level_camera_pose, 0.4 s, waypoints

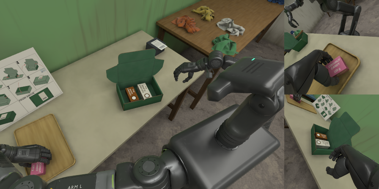R 295 696 656, -10 99 2, -96 -10 26, 29, tips 15 25 124, 21 68 125, 4 69 125, -12 69 121, -28 72 109. L -394 834 206, 0 100 1, -97 0 -25, 60, tips 15 -9 124, 21 -84 125, 4 -84 125, -13 -84 121, -27 -87 110. Base. Camera 1644, 8 79 61, 100 -10 0
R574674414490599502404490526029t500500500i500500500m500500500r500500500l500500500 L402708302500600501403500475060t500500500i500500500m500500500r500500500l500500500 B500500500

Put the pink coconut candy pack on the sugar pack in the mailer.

R574674414490599502404490526028i500499500m500499500 L402708301500600501403500475046t500494500i500508500m500508500r500508500l500507500 B500499500
